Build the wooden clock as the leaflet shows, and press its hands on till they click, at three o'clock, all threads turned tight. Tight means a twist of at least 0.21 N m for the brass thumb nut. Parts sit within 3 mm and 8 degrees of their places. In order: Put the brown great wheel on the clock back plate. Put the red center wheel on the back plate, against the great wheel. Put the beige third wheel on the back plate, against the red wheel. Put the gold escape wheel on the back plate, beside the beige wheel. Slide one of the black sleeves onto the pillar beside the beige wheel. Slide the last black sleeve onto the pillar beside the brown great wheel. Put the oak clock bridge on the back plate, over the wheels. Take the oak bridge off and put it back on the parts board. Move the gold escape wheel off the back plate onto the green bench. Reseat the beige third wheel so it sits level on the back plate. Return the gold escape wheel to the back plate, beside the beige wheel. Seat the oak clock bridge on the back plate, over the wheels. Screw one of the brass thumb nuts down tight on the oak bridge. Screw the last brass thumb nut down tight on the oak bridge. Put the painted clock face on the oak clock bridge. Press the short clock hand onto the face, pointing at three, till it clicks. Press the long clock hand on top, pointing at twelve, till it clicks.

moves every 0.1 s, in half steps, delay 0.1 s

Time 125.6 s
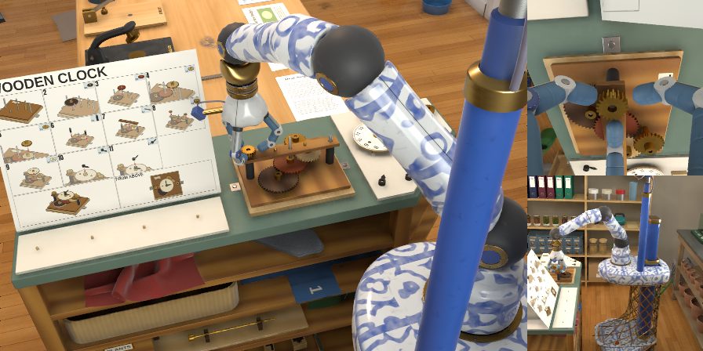C541 R480698498501600500514500599038t500473633i523513633m477513633e523608434

R498500500498384500500
R498500498498384500500
R498498498498384500500
R498498498498386500500
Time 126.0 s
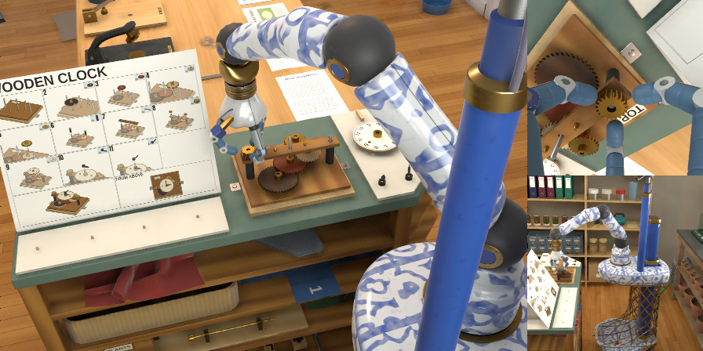C541 R480698498500600500432500574038t500473633i523513633m477513633e527606438

R500500498498386500500
R500500498498384500500
R500500498498384500500e513496511
R500500498498384500500
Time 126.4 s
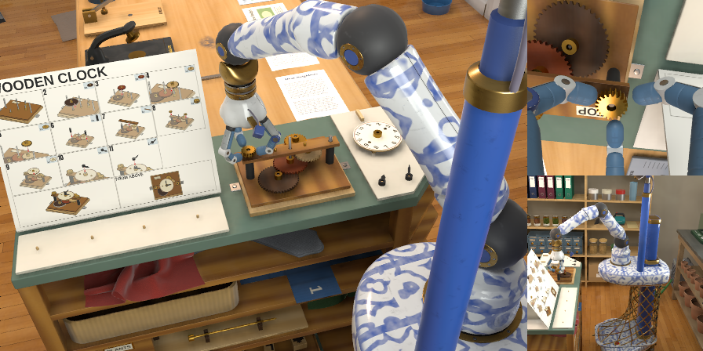C541 R480698498500600500400500495038t500473633i523513633m477513633e531605442

R502500496498384500500
R502498498500384500500
R502498498500384500500
R502500498498386500500
